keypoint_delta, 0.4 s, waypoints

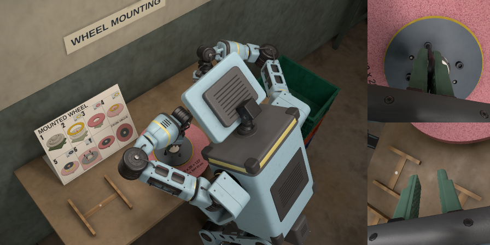R 197 1530 1253, 4 84 -54, -97 16 17, 24. L 29 1577 1001, -24 97 -7, -26 0 97, 6. Base. Camera 1733, 5 81 58, 100 -6 0

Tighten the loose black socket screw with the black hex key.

R500500500 L500492501501499493499499504 B500500500
